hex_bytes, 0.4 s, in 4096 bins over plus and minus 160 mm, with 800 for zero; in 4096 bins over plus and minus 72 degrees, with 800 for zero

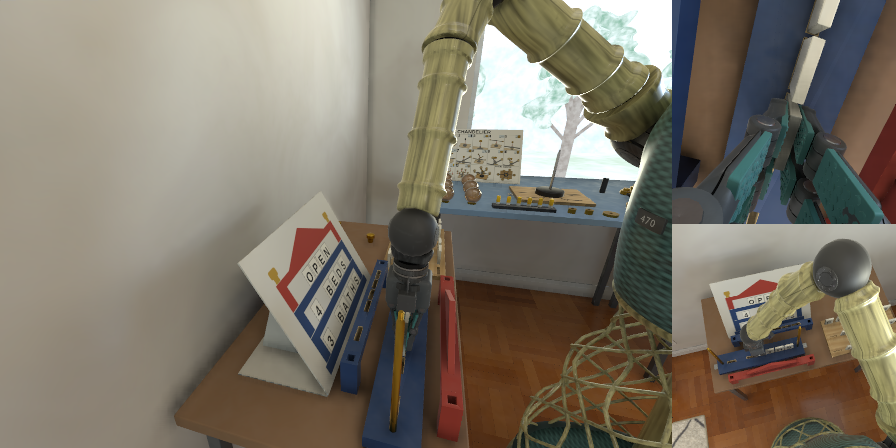R 131 464 512, 0 100 0, 96 0 -29, 7. Camera 515, -1 39 92, 100 2 0

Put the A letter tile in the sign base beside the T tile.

7FF800867800800800FFF
